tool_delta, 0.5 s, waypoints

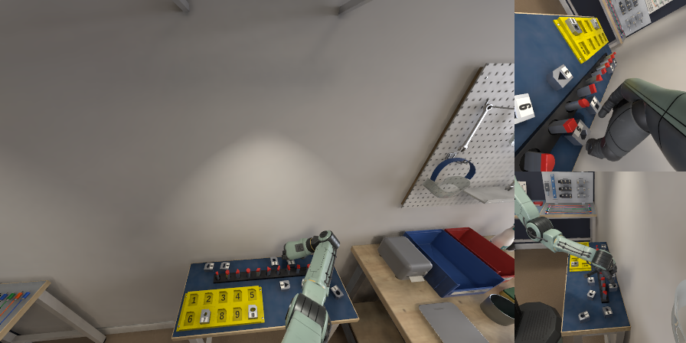R 179 863 543, -5 91 41, -100 -1 -10, 29, tips 20 22 149, 20 90 150, 8 52 89, -13 48 79. Base. Head -5 31. Camera 921, 0 52 85, 100 0 0

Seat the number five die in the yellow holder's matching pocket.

R499494509501499500501t500500500m500500499r500500500 B500500500
